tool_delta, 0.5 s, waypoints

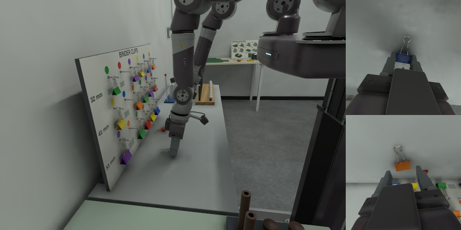R 16 363 917, -41 91 -8, 19 0 -98, 67. L -14 399 620, -18 98 3, 16 -1 99, 41. Base. Camera 425, -2 39 92, 100 5 0

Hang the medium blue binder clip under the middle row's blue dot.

R500500500500500500500 L530494438504537501490 B501500500
